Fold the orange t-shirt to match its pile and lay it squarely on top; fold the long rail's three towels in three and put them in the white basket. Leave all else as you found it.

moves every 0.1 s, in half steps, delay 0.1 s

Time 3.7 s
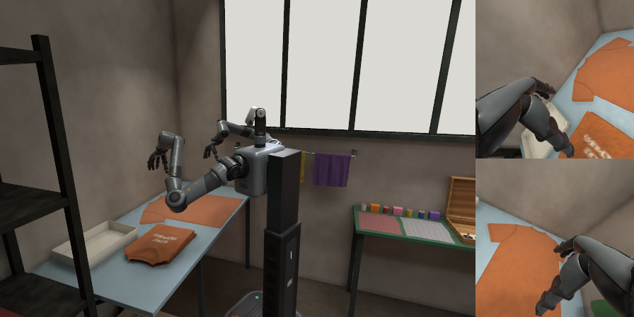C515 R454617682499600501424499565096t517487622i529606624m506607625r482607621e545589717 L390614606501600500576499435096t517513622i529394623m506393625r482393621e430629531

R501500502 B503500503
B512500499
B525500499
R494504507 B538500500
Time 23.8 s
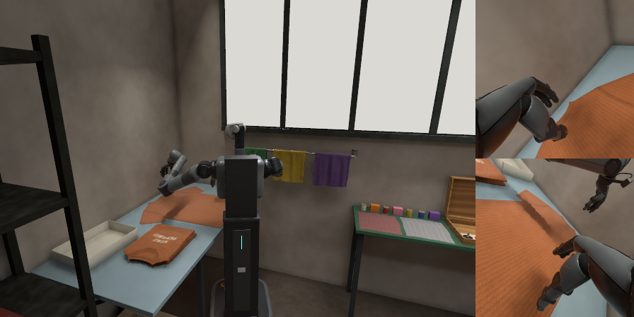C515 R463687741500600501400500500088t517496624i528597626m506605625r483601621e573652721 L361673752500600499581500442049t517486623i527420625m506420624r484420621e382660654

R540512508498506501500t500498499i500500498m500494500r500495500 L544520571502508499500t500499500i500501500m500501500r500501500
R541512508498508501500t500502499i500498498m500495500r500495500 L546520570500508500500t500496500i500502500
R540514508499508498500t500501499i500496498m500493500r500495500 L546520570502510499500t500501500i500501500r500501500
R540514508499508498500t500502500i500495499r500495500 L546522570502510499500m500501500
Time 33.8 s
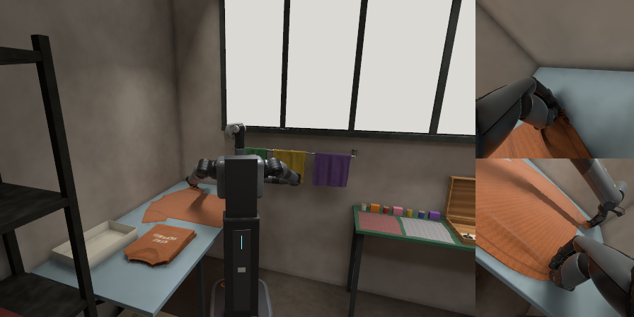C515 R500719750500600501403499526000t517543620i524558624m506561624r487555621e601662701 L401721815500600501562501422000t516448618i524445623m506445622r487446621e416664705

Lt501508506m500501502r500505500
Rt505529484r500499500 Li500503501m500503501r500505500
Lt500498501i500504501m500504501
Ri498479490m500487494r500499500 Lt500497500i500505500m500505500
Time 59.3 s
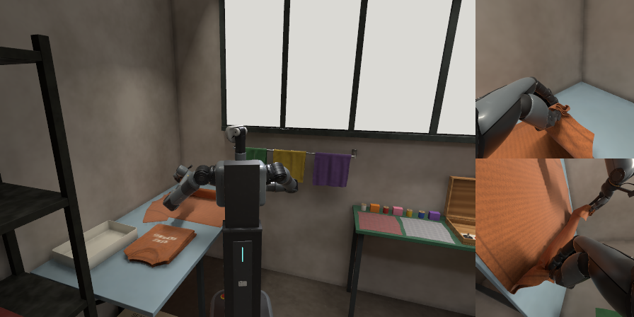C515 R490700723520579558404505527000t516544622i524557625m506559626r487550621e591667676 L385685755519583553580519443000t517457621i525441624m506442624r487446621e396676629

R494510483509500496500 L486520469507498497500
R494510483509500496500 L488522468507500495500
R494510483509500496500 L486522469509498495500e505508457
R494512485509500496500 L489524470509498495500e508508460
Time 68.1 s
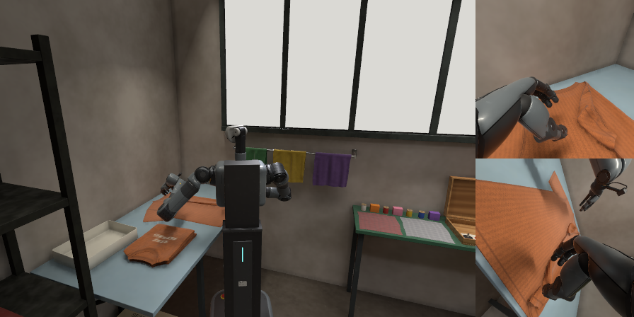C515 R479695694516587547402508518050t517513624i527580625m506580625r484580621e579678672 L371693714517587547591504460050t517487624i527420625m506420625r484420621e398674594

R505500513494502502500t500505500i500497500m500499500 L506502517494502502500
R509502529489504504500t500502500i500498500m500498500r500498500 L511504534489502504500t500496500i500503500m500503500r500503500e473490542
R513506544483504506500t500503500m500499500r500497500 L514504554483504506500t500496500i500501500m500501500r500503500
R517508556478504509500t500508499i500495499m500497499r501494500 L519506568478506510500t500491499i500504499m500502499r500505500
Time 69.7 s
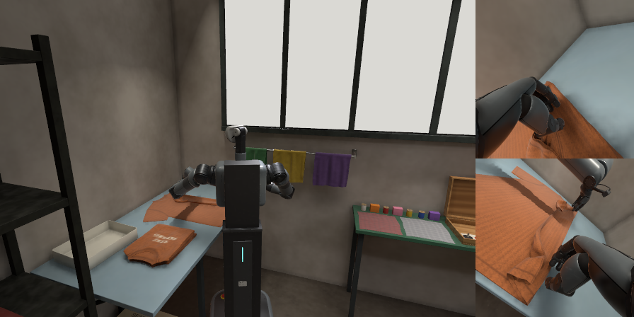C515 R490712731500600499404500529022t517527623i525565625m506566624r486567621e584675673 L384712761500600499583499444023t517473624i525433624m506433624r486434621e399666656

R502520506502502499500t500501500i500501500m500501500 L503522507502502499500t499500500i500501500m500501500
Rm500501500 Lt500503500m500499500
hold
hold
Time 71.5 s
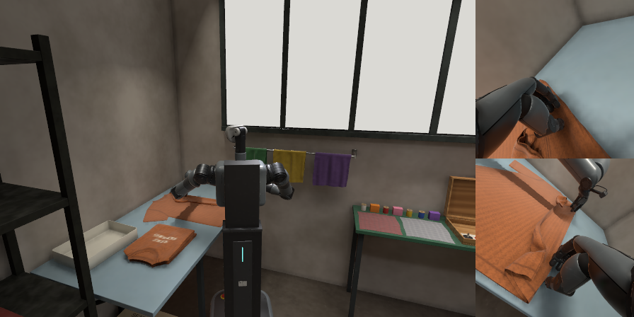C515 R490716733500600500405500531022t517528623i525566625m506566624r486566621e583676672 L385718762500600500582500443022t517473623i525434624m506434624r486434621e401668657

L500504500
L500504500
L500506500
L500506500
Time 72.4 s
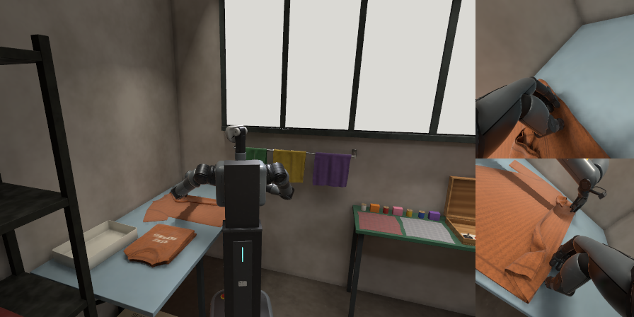C515 R490716733500600500405500531022t517528623i525566625m506566624r486566621e583676672 L385719762500600500582500443022t517473623i525434625m506434624r486434621e401668657

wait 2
R499502498 L499498496
R498502494 L497494493i500499500
R496502489500498500500 L495494487501500502500
R494502485 L493496481
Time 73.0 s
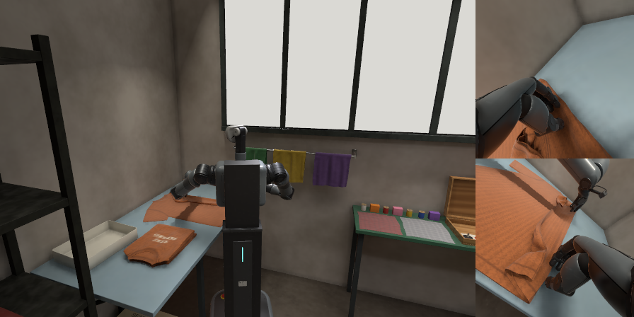C515 R490716732500600500405500531022t517528623i525566625m506566624r486566621e583676672 L384718762500600500582500443022t516473624i525434625m506434624r486434621e401668657

R495500481 L491498476500498500500t501500499
R494500479 L489498472
R494500479500498500500 L491500471i500501499
R494500479 L490500469
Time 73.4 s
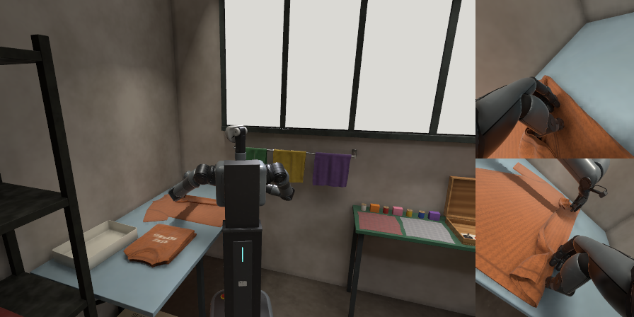C515 R489716728500600500405500530022t517528623i525566625m506566624r486566621e584677671 L383718757500600500583500444022t517472623i525433625m506434624r486434621e398669652

R492500479 L489500470500498500500
R493500481 L489500472
R494498479500498500500 L489500472
R494500479 L491500471500498500500
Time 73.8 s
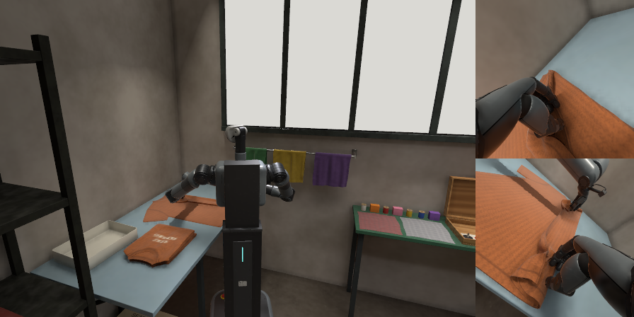C515 R487716723500600500404500529022t517528623i525566625m506566624r486566621e584678669 L380718749500600500583501445022t517473623i525434624m506434624r486434621e394669644

R495500481500498500500 L490500469
R495500481 L489500470500498500500t500501500i500499500
R495500481500498500500 L489500470t500497500i500501500m500501500r500505500
R495500481 L489500472498498501500t500492498i500503499m500502499
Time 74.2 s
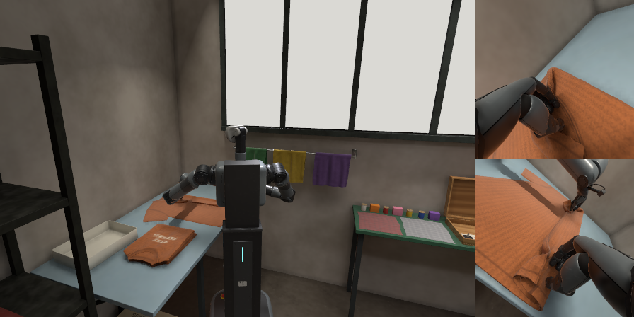C515 R486716719500600500404500527022t517528623i525566625m506566624r486566621e584679667 L378718743500600501584501446022t517473623i525434624m506434624r486434621e392669637

R495500481500498500500 L487500473t501488497i500506499m500503499e486492475
R495500481 L489500472500498500500t501491498r500503500e486490473
R495500482500498500500 L489500472t500497500i500501500
R494500483 L488500475t500502501r500502500
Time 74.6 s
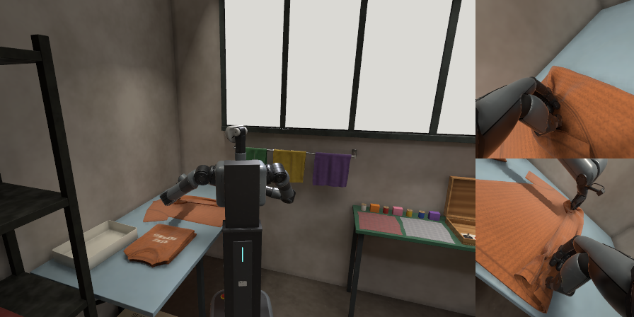C515 R485716715500600500404500526022t517528623i525566625m506566624r486566621e585680666 L375718737499600500585501447008t518463621i525439623m506437623r486438621e390668633

R495500487 L492500479499498498500t499504502i500498501m500500501r500502500
R496500491 L494502485t499504501
R498500494500498500500 L497500493r500502500
Lm500501500
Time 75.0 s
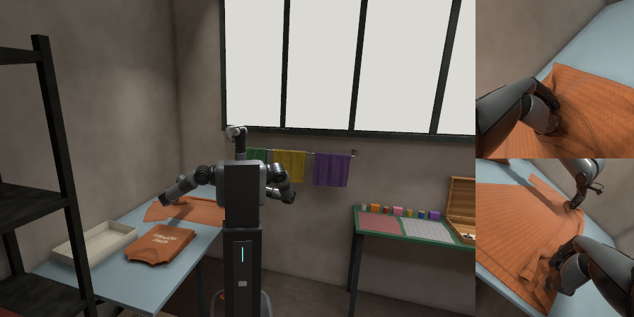C515 R483716712500600500403500526022t517528623i525566625m506566624r486566621e584681665 L373718733500600500585500448012t517466623i525437624m506437624r486440621e389667629

Lt500502500
hold
hold
R503490503 L502492506t500501501m500499501
R503480507t500499500i500501500m500501500r500501500 L504480511
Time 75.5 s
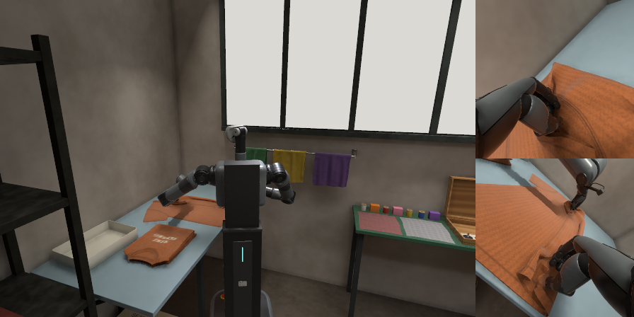C515 R483716712500600500403500525022t517528623i525566625m506566624r486566621e584681666 L373718733500600500585500448014t517468623i525437624m506438624r486441621e388667628

R505470513 L505468513t500502501i500498501m500498501r500499500
R506462517t500496500i500503500m500503500r500503500 L504458511t500503500m500497500r500495500
R512458521t500494500i501506500m500506500r500505500 L507450508t500509500i501492500m500491500r499488500
R516454526t500497500i500503500m500503500r500503500 L512446504t500502500i500499500m500498500r499494500
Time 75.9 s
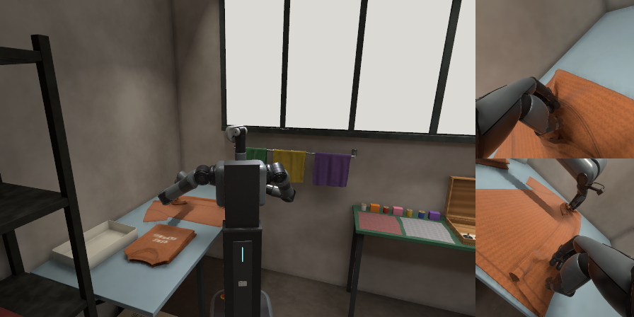C515 R485709715500600500403500525026t517526623i525568625m506568624r485568621e585679668 L374710735500600500585500448019t517471623i525435625m506436625r486439621e388666631

R519452527t500493500i501507500m500507500r499507500 L513442501t500506500i501494500m500494500r499492500
R521454528t500497500i500502500m500502500r500503500 L515444501t500502500i500498500m500499500r500497500
R521458528t500492500i501507500m500507500r499507500 L513448499t500508500i501492500m500492500r499492500
R520462524t500498500i500502500m500502500r500502500 L510454498498500501500t500501500i500499500m500499500r500499500e492482507
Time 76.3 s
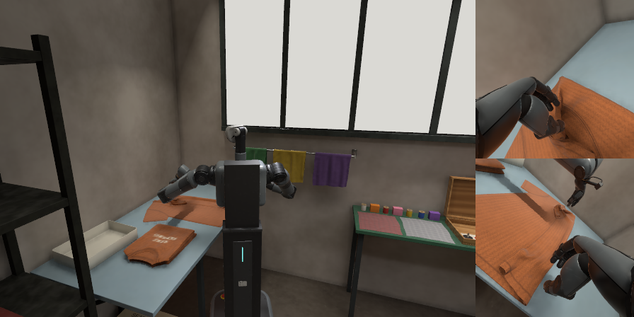C515 R489699721500600500403500525038t517520623i526574625m506574624r485574621e587674672 L377698736500600501585500448030t517476624i526430625m506430625r485430621e387664633

R515470518498502501500t500494500i501505500m500506500r500505500 L508464499t500506500i500495500m500494500r500495500
R511478513 L506472500t500507500i501493500m500493500r499493500
R505490507500500500500m500503500 L504484500
R501496504
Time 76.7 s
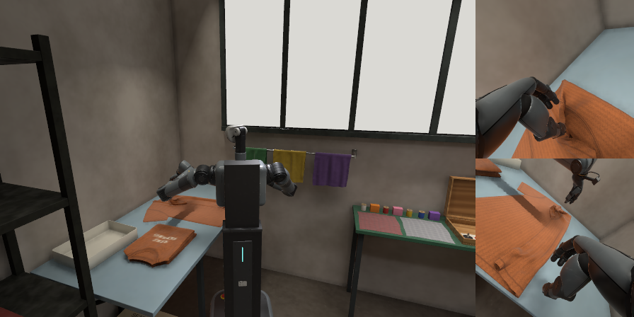C515 R492693725500600500403500525049t517514623i526579625m506580624r485579621e588671675 L379690736500600500585500448044t517483624i526423625m506422625r485423622e386661634

R500500500i500501500
hold
Rr500501500 Lt500501500
R496504491 L499504496500506500500
R494508483t500499500i500501500m500501500r500502500 L496508491500514500500t500502500i500499500m500499500r500498500
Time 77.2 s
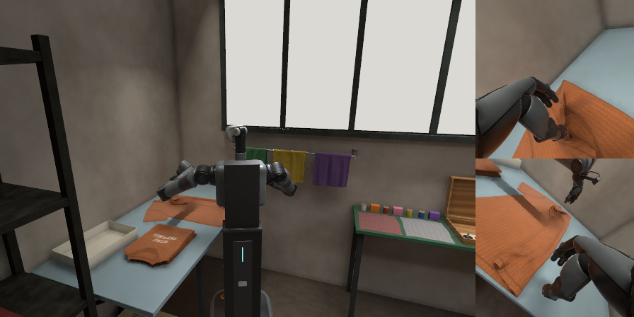C515 R492693725500600500403500525050t517513623i527580625m506580624r484580621e588671675 L379690736500600500585500447050t517486624i527420625m506420625r484420621e386661634

R491510476 L495510487500520500500
R490512468t500498500i500502500m500502500r500502500 L494512485500524500500t500502500i500498500m500498500r500498500
R488514464 L493516481500530500500
R488516464t500498500i500503500m500502500r500502500 L493516481502532499500t500502500i500498500m500498500r500498500
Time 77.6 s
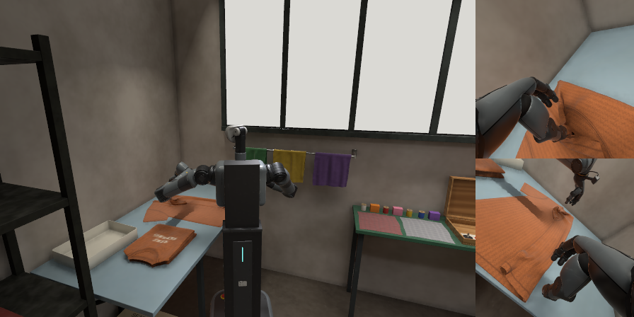C515 R490695719500600500403500525053t517512623i527581625m506581624r484582621e588673673 L378693733500600499575500434053t516488624i527419625m506419625r484418621e384660628

R488516464i500502500m500502500 L493516481502532499500i500498500m500498500
R488516464t500498500i500502500m500502500r500502500 L492516484500532500500t500502500i500498500m500498500r500498500
R488514468t500498500m500502500 L494516485500532500500i500498500m500498500
R489516472t500498500i500502500m500502500r500502500 L494516485500532500500t500502500i500498500m500498500r500498500e492482469
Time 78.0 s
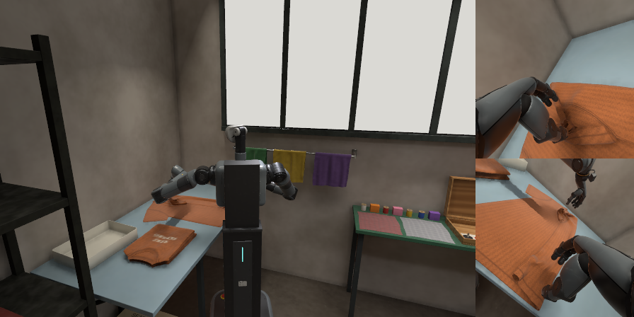C515 R487699711500600500403500525057t517510623i527583625m506584624r484584621e588676669 L376697729500600500556500417057t516490624i527417625m506416625r484416621e383658619

R492516473t500498500 L495514487500534500500i500498500
R493514475t500498500i500502500m500502500r500502500 L496512489500534500500t500503500i500498500m500498500r500498500
R493512481t500498500i500502500 L496512491500532500500i500498500
R494516483m500502500r500502500 L497514493500530500500m500498500r500498500
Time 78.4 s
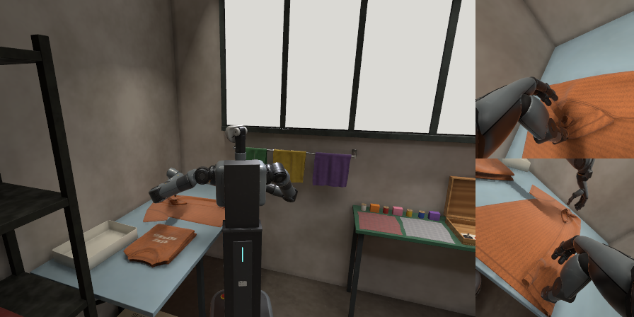C515 R485702705500600500403500525061t516508623i527585625m506586624r484586621e588678667 L375700726500600500533500406061t516492624i527414625m506414625r484414621e381654613

R495524481 L495520493500528500500
R493532477 L497528493500524500500
R495534481 L498528494499518498500
R499532485 L498524494499514498500
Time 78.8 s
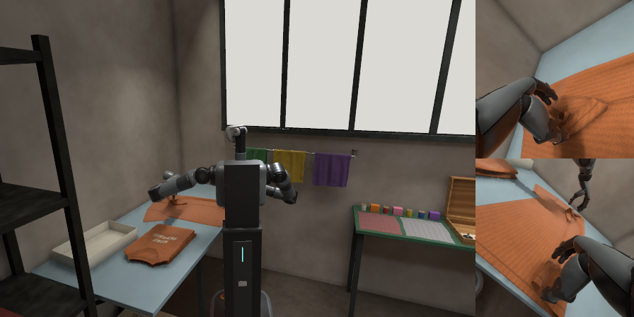C515 R484708701500600500403500525063t516507623i527586625m506587624r484587621e588680664 L374705725500600500513500401063t516493624i527414625m506413625r484413621e380652611

R502520493 L499512498500508500500
hold
hold
hold
R499502503 L500506500
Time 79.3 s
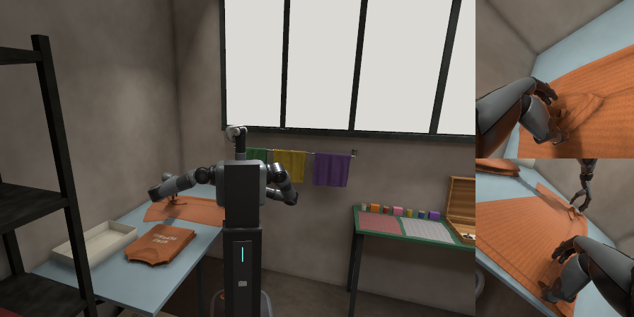C515 R484712700500600500403500525063t516507623i527586625m506587624r484587621e588682661 L374707724500600500508500400063t516493624i527414625m506413625r484413621e380652611

R498506505 L502514499
R498510507500502500500 L502520499
R498512507502504499500 L500524500
R498514507 L500526500
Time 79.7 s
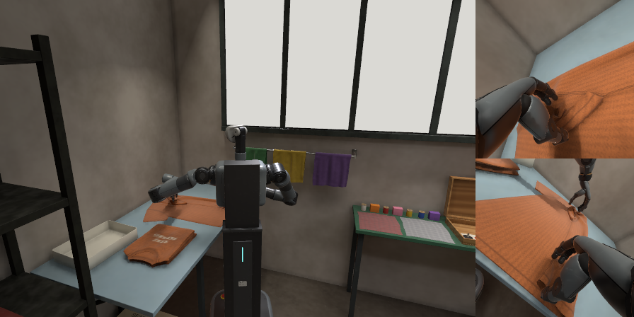C515 R483713701500600500403500526063t516507623i527586625m506587624r484587621e588682662 L374710724500600500508500400063t516493624i527414625m506413625r484413621e381654611

R498514507500502500500 L500524500
R498510507 L502520499
R500508504500502500500 L502516499
hold
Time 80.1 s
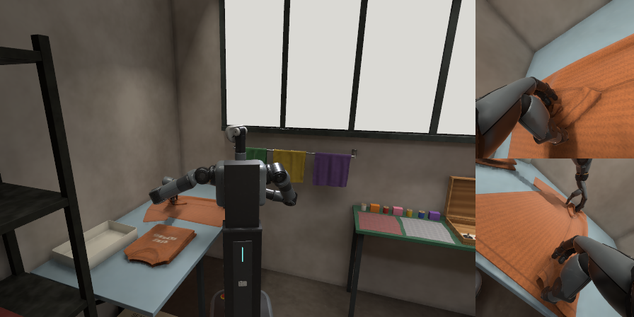C515 R483716702500600500404500527063t516507623i527586625m506587624r484587621e587682661 L374715724500600500508500400063t516493624i527413625m506413625r484413621e382656611

hold
R500500500
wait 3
Rt500502500i500498500m500497500r500497500 Lt501498500i500502500m500503500r500502500
Rt501505500i500497500m500499500r501494500 Lt501496500m500501500r501506500
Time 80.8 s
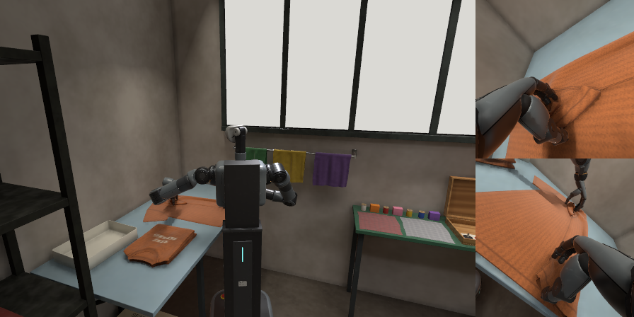C515 R483717703500600500404500528063t516507623i527586625m506587624r484587621e587683661 L374716724500600500508500400063t516493624i527414625m506413625r484413621e382656611

R498500501t500502500i500498500m500498500r500498500 Lt500498500m500502500r500501500
Lt500495500i500502500m500502500r500505500
Rt500499500 Lt500501500i500501500m500501500r500499500
Rt500502500i500497500m500497500r500498500 L500500500t500498500i500502500m500503500r500502500
Rt500504500i500498500m500499500r501494500 Lt500498500m500501500r500504500
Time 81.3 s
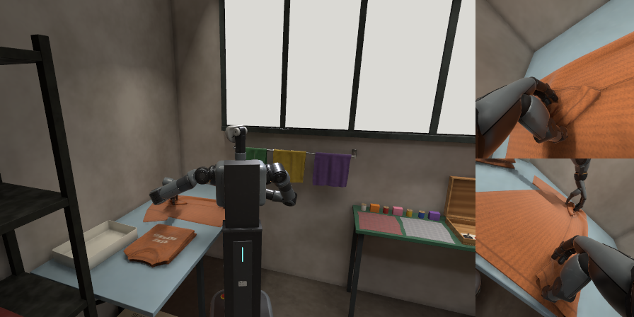C515 R483717703500600500404500528058t517510623i527584625m506585624r484584621e587683661 L374716724500600500508500400057t517489624i527416625m506416625r484418621e382656611

Rt501510500i500494500m500497500 Lt500492500i500504500m500503500
Rt501516499i499491500m500496500r500495500 Lt500498500i500501500m500501500r500502499
Rt501515498i499491499m500495499r500497500 Lt500494499i500504499m500504499r500503499
R498500501t500512498i499492499m500494499r500495500 Lt500501500i500501500m500501500r500501500
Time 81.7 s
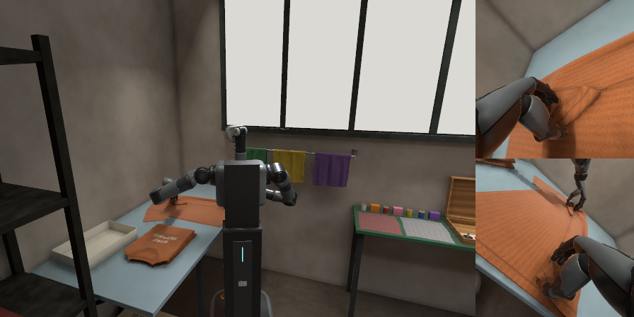C515 R483717703500600500404500528045t517519623i526579625m506582624r485579621e587683661 L374716724500600500508500400050t517485624i527419625m506418625r485421621e382656611

Rt500505499m500494499r501493500 Lt500494500i500504500m500502500r500503500
Rt500500501m500495500r501493500 Lt501489499i500506500m500504500r500503500
Rt500497501m500497501 Lt501486498i499508499m500505499r500503500
Rt500495501i500501501m500500501r500499500 Lt501487498i499508499m500506499r500504500
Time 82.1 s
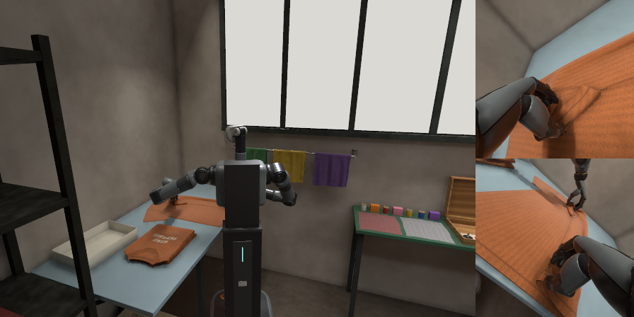C515 R482717703500600500404500528028t518529622i526571624m506575623r485572621e586683661 L374716724500600500508500400042t517480623i526423625m506420625r485424621e382656611

R498500501t499493501i500504501m500501501r500504500 Lt500494499m500505499r500505500
Rt499491501i500505501m500502500r499506500 Lt499500500i500502500m500504500r501506500
Rm500502500 Lt499503501r500505500
Lt500504501r500504500
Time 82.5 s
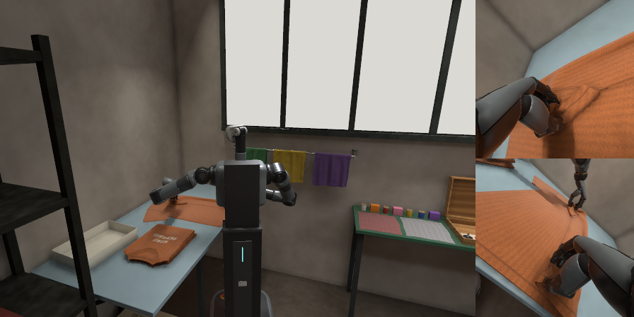C515 R482717703500600500404500528036t517522623i526574625m506575624r485574621e586683662 L374716724500600500508500400024t518469622i526430624m506427624r485429621e382656611

Lt500503501
Lr500502500
Rt500502500i500498500m500498500r500498500 Lt500502501i500499501
Rt501507499i500497499m500499500r501494500 Lt500503501r500499500
Rt501512498i500494499m500497500 Lt500505501i500498501m500499501r500495500
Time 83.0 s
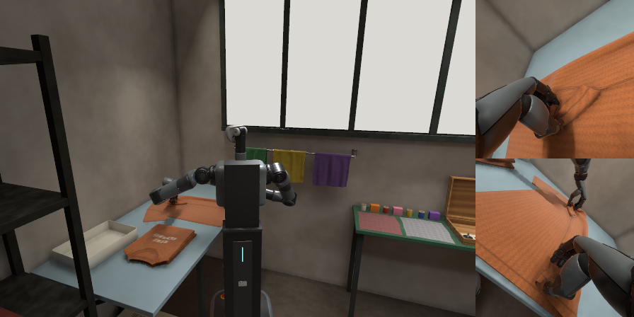C515 R482717703500600500404500528040t516519624i526575625m506576624r485575621e586683662 L374716724500600500508500400029t517474623i526429624m506428624r486433621e382656611

R500498500t501515497i499492498m500497499 Lt500506500i500497500r499493500
Rt501509498i500495499r500498500 Lm500499500
Rt500503500i500498500m500498500r500497500
Ri500499501 Lt500499500i500501500m500501500r500502500
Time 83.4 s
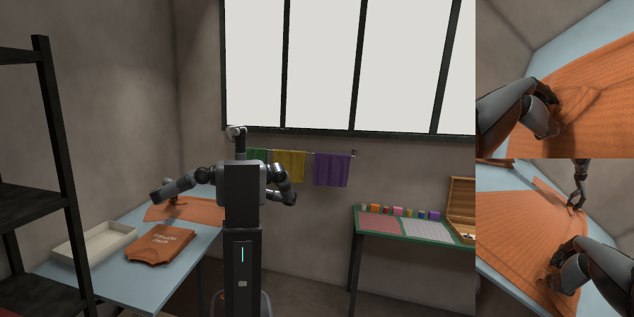C515 R482716703500600500404500528021t518532621i525568623m506573624r485570621e586683662 L374716724500600500508500400036t517480624i526427625m506427625r485427621e382656611

R498500501t500501500m500498500r500497500 Lt500492499i500504500m500502500r501506500
Rt500500501m500498500r500498500 Lt501486498i499507499m500504499
Rt500499501r500498500 Lt501483496i499509498m500505498
Rt500500501i500499500m500498500r500498500 Lm500505499r500503500
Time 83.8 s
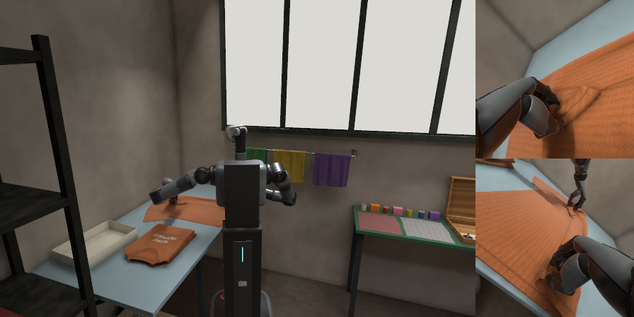C515 R482716703500600500404500528021t518532622i525567624m506571624r486567621e586683662 L374716724500600500508500400024t517471622i525431624m506429624r486432621e382656611

R500500500t500503500i500497500m500497500r500498500 Lt500492498i500505499m500504500r500503500
R498500501t500505499r500498500 Lt500496499m500503500r500503500
Rt500510497i499494498m500496499r500498500 Lt500497500i500503500m500503500r500503500
Ri500494498m500496499r500497500 Lt500497500i500503500m500503500r500503500
